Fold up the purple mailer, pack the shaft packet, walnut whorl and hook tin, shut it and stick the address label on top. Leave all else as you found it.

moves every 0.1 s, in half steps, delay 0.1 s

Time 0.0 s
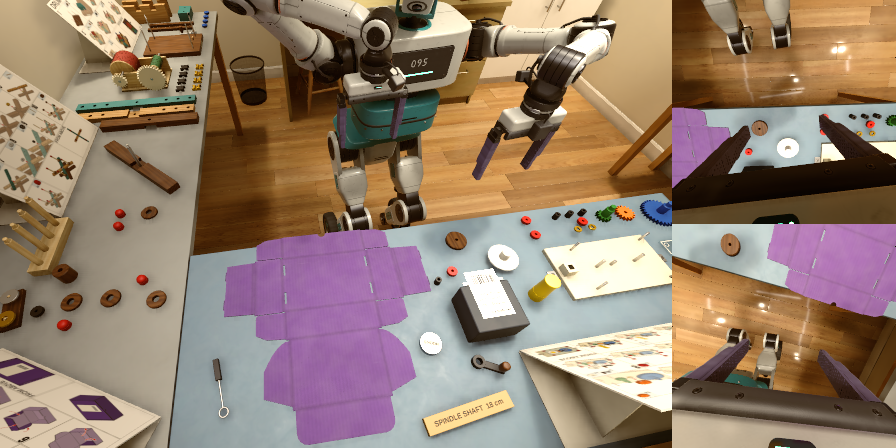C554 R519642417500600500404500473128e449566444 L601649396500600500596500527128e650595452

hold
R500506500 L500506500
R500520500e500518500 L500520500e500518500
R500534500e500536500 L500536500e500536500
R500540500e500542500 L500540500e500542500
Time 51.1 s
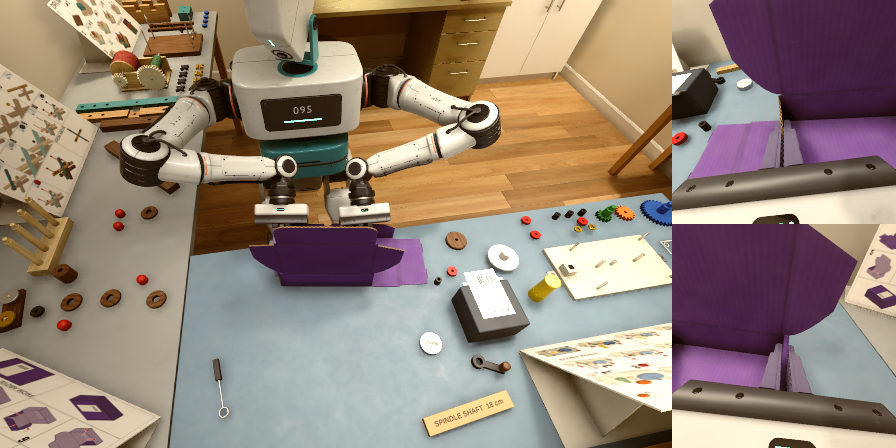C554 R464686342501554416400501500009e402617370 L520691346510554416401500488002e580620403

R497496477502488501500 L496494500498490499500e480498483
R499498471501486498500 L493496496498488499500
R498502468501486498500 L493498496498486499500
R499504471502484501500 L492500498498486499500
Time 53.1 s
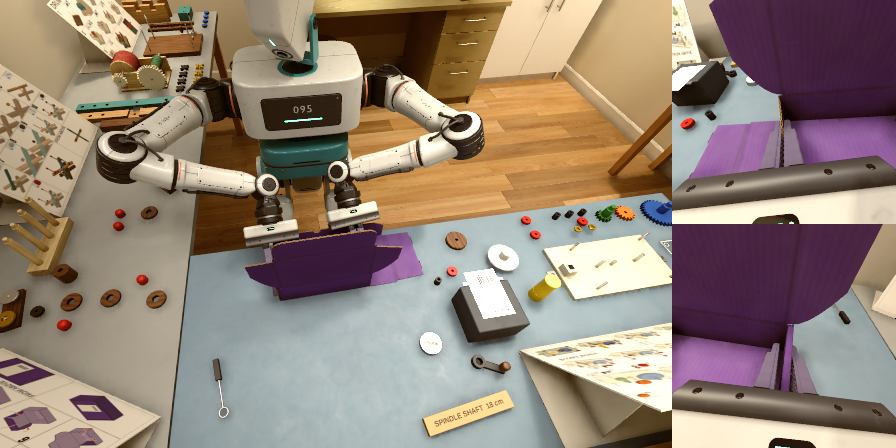C554 R465692332517556419402502480018e388618373 L518691346524555420404500471003e569622396

R491522492488506500500
R490508494492506502506
R493488493490504501500
R497474493
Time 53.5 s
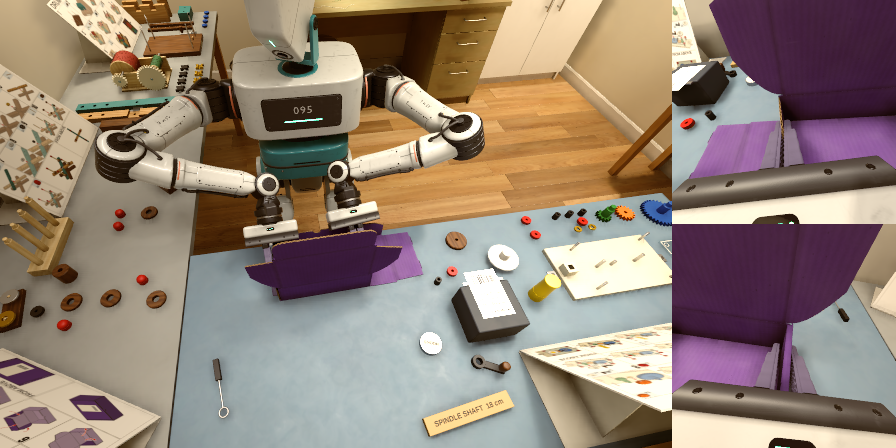C554 R464692332515558420402501482021e388618374 L518691346524555420404500472003e569622396

R500478496
R501490498
hold
hold
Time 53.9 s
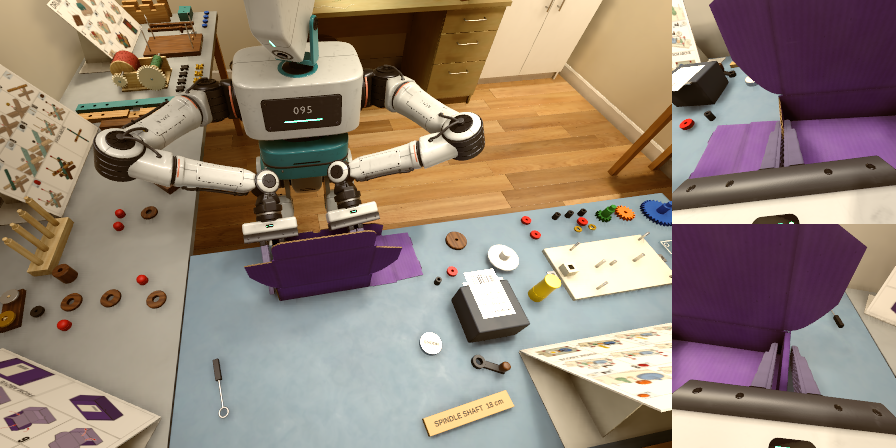C554 R464688332515555418402501482024e388616374 L517691346524555420404500472003e569622396

R498502499500500500500
hold
R500500500
hold
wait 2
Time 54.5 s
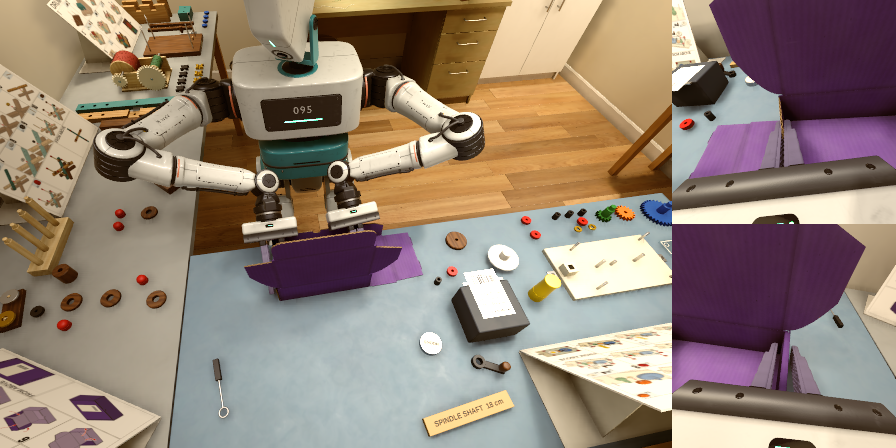C554 R463688332515555418402501482024e388617374 L517691346524555420404500472003e569622396

hold
R497504505526500507496 L501504498498500499490
R494506513552500511483 L501504498498500499523
R497504517559500510500
R498504518557500511486 L501504498498500499528
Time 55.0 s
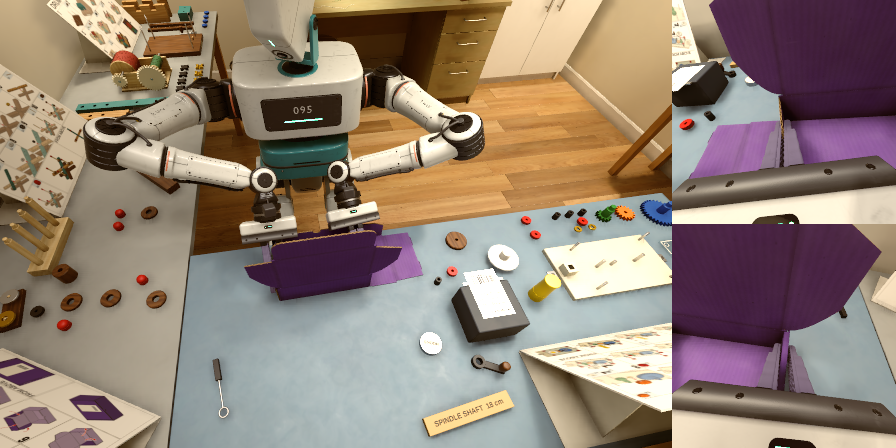C554 R463689334512574433402500483010e386611376 L517691346523555420404500472002e569622396

R499500513536500506500
hold
R502500504
L501500498499504497500
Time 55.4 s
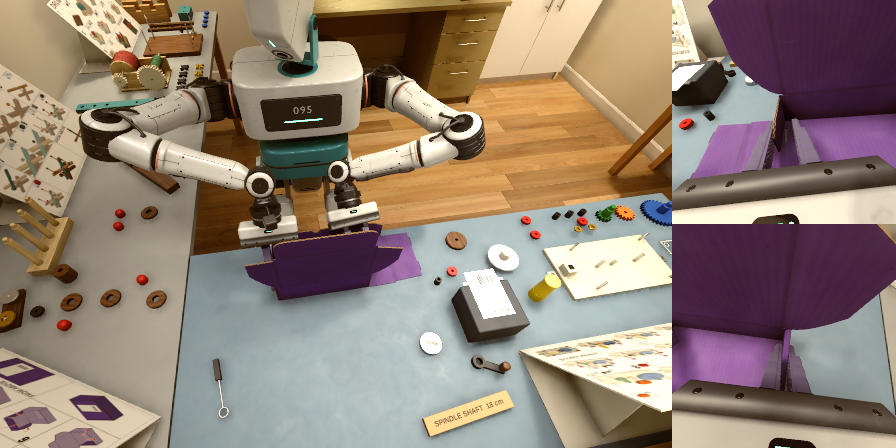C554 R462689335508585448401499483009e386607377 L517691346523555420404500472030e569621396

L501484503513526489500
L502464508528550482500e574426566
L505452515530564481500e589420596
L507452519528568484540e587436612
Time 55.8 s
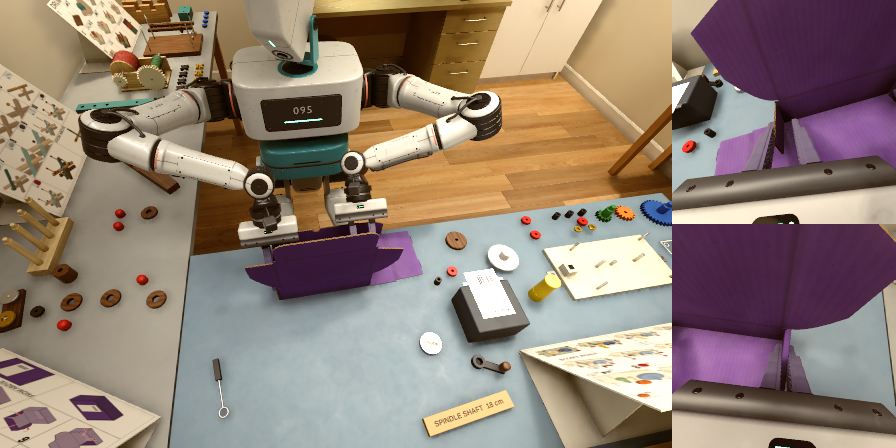C554 R463689336509587451401500483009e386607377 L518686347509565424401511498030e577613403

L513458522522564487540e573456610
L519464523515556491540e558470601
L520468524511552493540e545484591
L522474525510552495540
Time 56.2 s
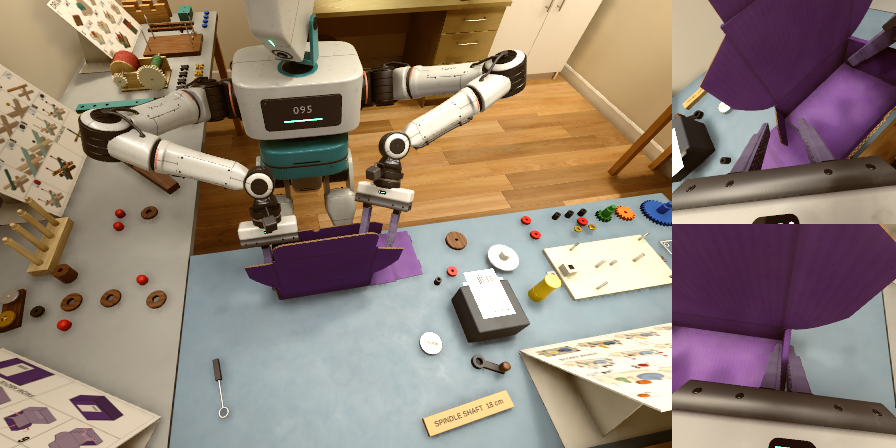C554 R463689336509586450401500483009e386607377 L521677352483576437412517545064e594602427

L525480525508550495540
L525484525505550496537e538550553
L527492528504554498500e535570542
L531508533503558499500e531576538
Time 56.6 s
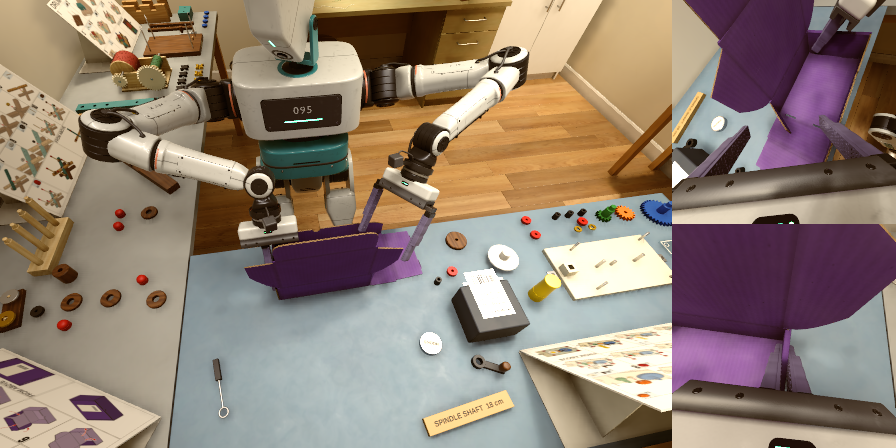C554 R463689336508586450401500483009e386607377 L527672357463579451436516575128e603608442

L533516534502560501500e523568528
L535524535498562503500e513556517
L530530535493566507500e506542506
L510540525493554507500e501524491
